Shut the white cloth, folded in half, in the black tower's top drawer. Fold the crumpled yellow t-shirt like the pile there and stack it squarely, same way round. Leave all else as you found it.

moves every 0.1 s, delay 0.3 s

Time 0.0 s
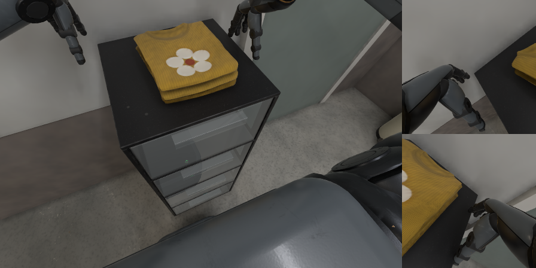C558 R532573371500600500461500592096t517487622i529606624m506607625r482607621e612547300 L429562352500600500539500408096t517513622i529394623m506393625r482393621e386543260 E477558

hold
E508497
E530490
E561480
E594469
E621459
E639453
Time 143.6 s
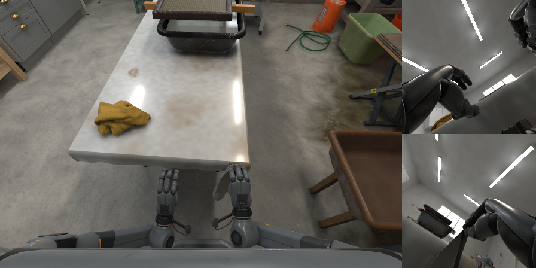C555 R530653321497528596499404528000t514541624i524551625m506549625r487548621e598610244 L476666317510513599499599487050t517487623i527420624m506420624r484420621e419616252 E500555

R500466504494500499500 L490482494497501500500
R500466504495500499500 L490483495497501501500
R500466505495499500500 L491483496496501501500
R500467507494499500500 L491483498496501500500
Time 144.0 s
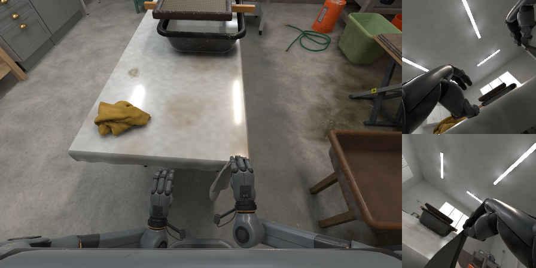C555 R530640323497537593499407537000t514541624i524551625m506549625r487548621e606604242 L472659314512519598498598481050t517487623i527420624m506420624r484420621e408611250 E500555

R500467507494500500500 L490484499496501500500
R500467507495500500500 L490484500497502501500
R500468508495499500500e510488505 L491484502497503501500
R500468510496498500500 L491484504496503501500
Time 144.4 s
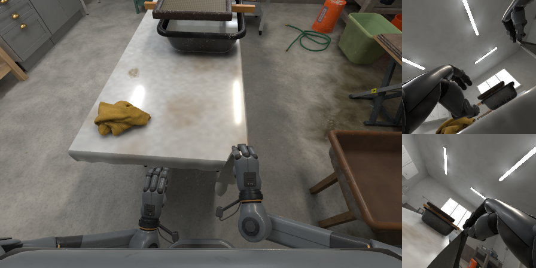C555 R530626325497546589498411546000t514541624i524551625m506549625r487548621e612599242 L468652313513525596497597475050t517487623i527420624m506420624r484420621e398604248 E500555

R499468512496498500500 L491484506496504501500
R499469514495498500500 L490484507496504501500
R499469515495498500500 L490484509496504500500
R498469516496499500500 L491484510497504500500
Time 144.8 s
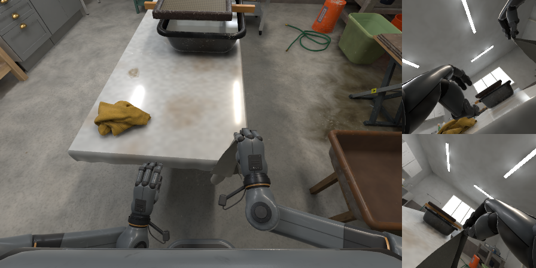C555 R530612330495552585497415552000t514541624i524551625m506549625r487548621e616594244 L464645314517532593494595469050t517487623i527420624m506420624r484420621e390595249 E500555

R498470516496499499500e501495516 L491484511497504501500
R498470517495498499500e501493519 L491485512496504501500
R498470518495498500500e500494519 L492486513496503501500
R497471517495499500500e498495521 L493486513496503501500
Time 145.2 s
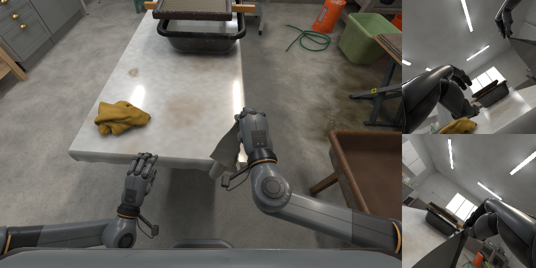C555 R529599337493559581495419558000t514541624i524551625m506549625r487548621e617591249 L460638318522537590491593464050t517487623i527420624m506420624r484420621e384585251 E500555

R497472517496499500500e497494522 L493487513497503501500
R496472518497498500500e497493523 L493487514497503501500
R495473518498498499500e496492524 L493487516497503501500
R494473519498498499500 L494487518498503500500
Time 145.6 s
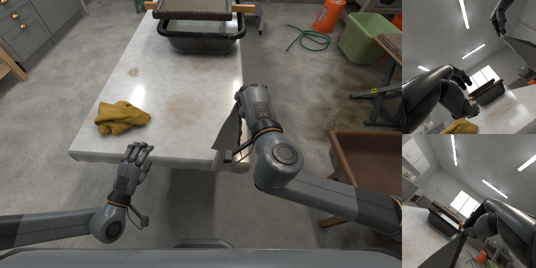C555 R528587344491565576493424564000t514541624i524551625m506549625r487548621e616589258 L457633324526543587487590459050t517487623i527420624m506420624r484420621e380576252 E500555

R493473520497498500500 L495489520498503500500
R492474520497498500500 L495489521497503501500
R492477518498498500500 L495490520498503501500
R492480516498498500500 L496491518498502501500
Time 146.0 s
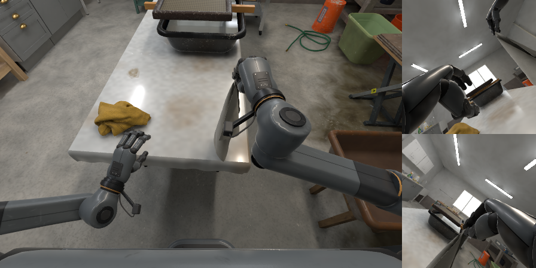C555 R525576353489568573490427567000t514541624i524551625m506549625r487548621e614585269 L455628332530546583485589456050t517487623i527420624m506420624r484420621e378569254 E500555

R494484512 L497493514498501501500
R496489509499499500500 L499495510499501500500
R498494505 L499497506
Re502495502
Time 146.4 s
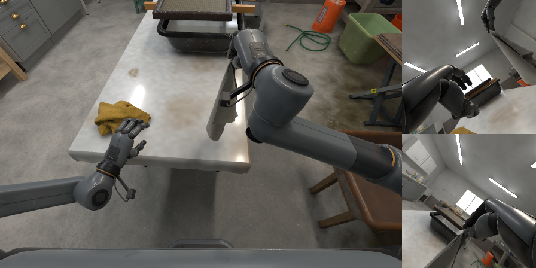C555 R522567360488570570488429569000t514541624i524551625m506550625r487548621e610582278 L453624339532550581482587454050t517487623i527420624m506420624r484420621e377564256 E500555

hold
hold
hold
hold
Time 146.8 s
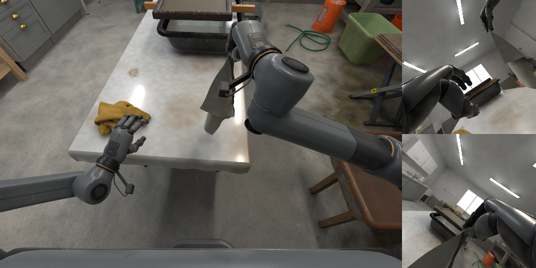C555 R521565361487571570487429569000t514541624i524551625m506550625r487548621e610580280 L453623341532550580482587454050t517487623i527420624m506420624r484420621e377564256 E500555

hold
hold
Rt508535483
hold
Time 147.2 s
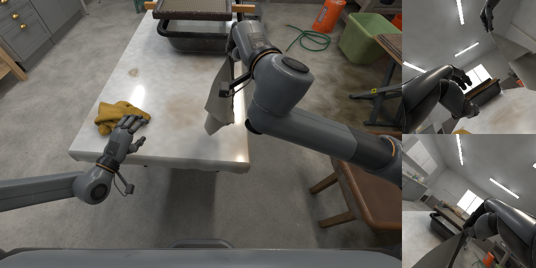C555 R521565361487570570487429569000t514541624i524551625m506550625r487548621e610580280 L453623341532550581482587454050t517487623i527420624m506420624r484420621e377564256 E500555

hold
hold
hold
hold
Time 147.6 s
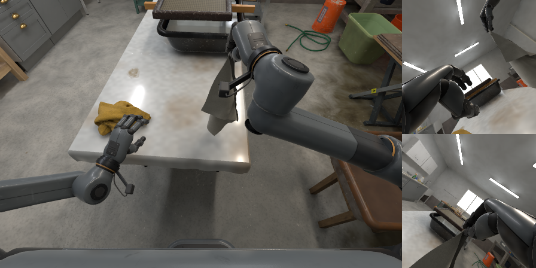C555 R521566361487570570487429569000t514541624i524551625m506550625r487548621e610580280 L453623341532550581482587454050t517487623i527420624m506420624r484420621e377564256 E500555

hold
hold
hold
hold
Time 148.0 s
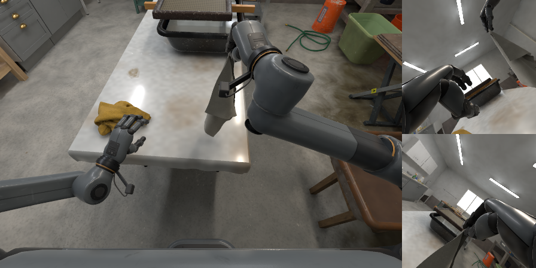C555 R521566361487570570487429569000t514541624i524551625m506550625r487548621e610580280 L453623341532550581482587454050t517487623i527420624m506420624r484420621e377564256 E500555

hold
hold
hold
hold
